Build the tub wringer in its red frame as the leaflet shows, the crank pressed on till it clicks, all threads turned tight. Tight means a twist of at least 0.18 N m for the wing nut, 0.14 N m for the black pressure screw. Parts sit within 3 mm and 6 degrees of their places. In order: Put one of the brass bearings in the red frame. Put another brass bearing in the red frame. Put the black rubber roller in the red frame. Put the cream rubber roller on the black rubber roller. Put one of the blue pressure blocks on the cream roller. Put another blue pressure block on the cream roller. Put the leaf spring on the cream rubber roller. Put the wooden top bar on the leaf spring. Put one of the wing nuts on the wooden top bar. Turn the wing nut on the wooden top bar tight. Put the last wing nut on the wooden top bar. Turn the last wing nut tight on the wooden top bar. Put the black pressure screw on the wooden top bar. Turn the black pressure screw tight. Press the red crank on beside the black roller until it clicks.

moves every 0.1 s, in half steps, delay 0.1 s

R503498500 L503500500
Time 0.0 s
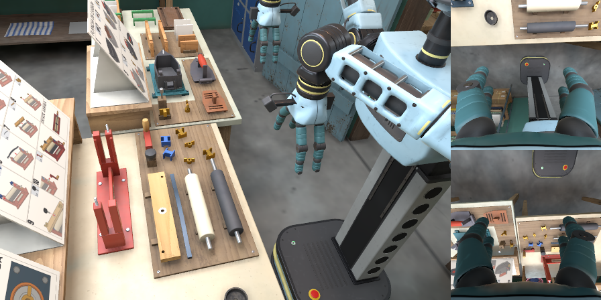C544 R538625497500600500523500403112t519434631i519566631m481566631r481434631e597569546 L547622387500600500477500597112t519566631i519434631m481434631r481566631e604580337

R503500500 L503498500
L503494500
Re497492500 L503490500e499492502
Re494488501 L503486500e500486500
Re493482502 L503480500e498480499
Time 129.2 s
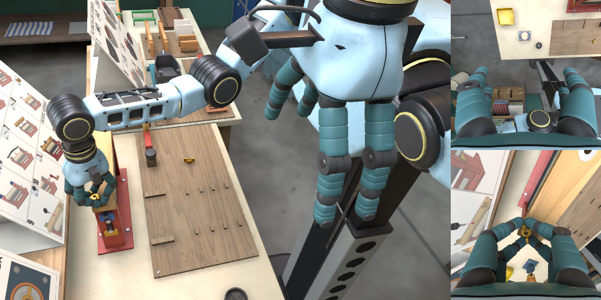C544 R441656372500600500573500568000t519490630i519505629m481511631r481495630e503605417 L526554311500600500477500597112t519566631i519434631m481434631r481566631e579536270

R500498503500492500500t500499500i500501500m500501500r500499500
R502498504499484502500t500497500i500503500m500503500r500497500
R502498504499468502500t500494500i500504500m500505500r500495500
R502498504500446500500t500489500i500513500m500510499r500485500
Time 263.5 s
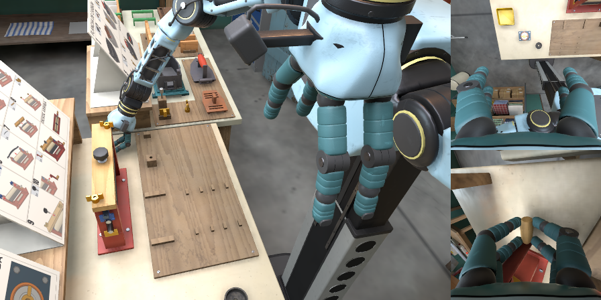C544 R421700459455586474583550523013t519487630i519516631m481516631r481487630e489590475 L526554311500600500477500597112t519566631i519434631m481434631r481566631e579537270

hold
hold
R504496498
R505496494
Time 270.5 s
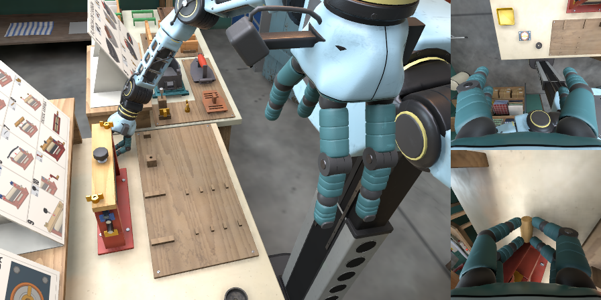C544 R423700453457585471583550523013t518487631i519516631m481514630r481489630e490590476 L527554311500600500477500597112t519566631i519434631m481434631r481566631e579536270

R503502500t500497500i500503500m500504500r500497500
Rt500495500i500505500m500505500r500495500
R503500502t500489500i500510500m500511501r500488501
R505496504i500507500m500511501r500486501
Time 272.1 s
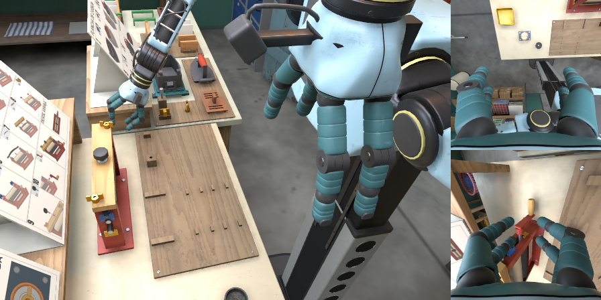C544 R436668458455585474583551523034t519475631i519525631m481525631r481475631e504563503 L526554312500600500477500597112t519566631i519434631m481434631r481566631e579537270

R523454499e546502532
R511476498e525504516
R506490499e510502507
Re502500501
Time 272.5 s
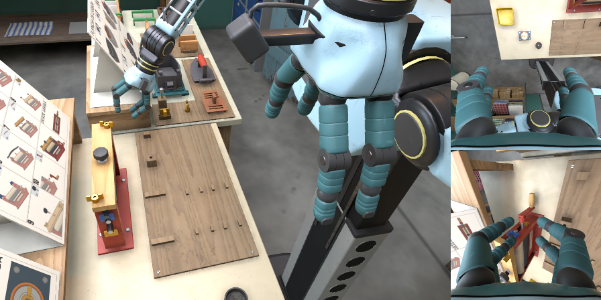C544 R439661458456586474583550523034t519475631i519525631m481525631r481475631e510563507 L527554312500600500477500597112t519566631i519434631m481434631r481566631e579536270

hold
hold
hold
hold
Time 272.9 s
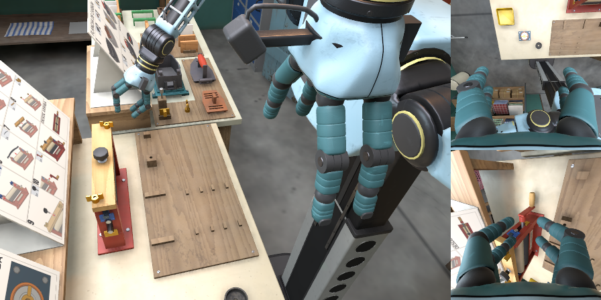C544 R440660458456586473583550524034t519475631i519525631m481525631r481475631e511563507 L526554312500600500477500597112t519566631i519434631m481434631r481566631e579537270

hold
hold
hold
hold
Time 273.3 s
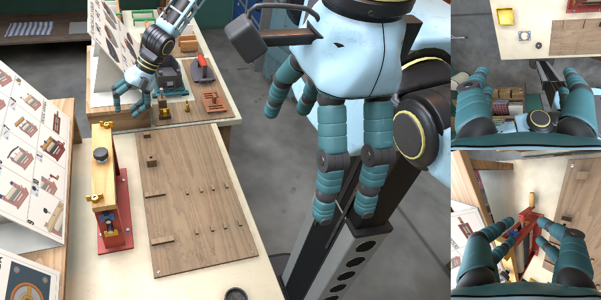C544 R440660458456586473583550524034t519475631i519525631m481525631r481475631e511563507 L526554312500600500477500597112t519566631i519434631m481434631r481566631e579537270

hold
hold
hold
hold
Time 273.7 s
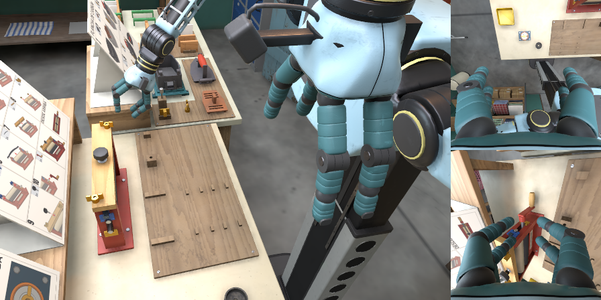C544 R440660458456586473583550524034t519475631i519525631m481525631r481475631e511563507 L526554312500600500477500597112t519566631i519434631m481434631r481566631e579537270

done
